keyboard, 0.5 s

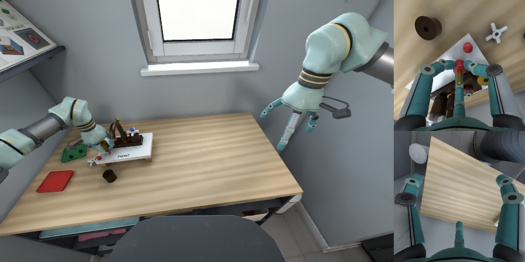R 277 306 333, 0 100 0, -100 0 -1, 142, tips 0 -82 147, 71 41 147, -71 41 147. L -428 534 425, 4 100 0, -100 4 0, 19, tips 0 18 146, 15 -9 146, -15 -9 146. Base. Camera 628, 0 69 72, 100 0 0

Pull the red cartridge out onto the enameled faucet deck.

L> f8 j1 x14 thumb 0 7 3 index 9 -6 5 middle -10 -5 6
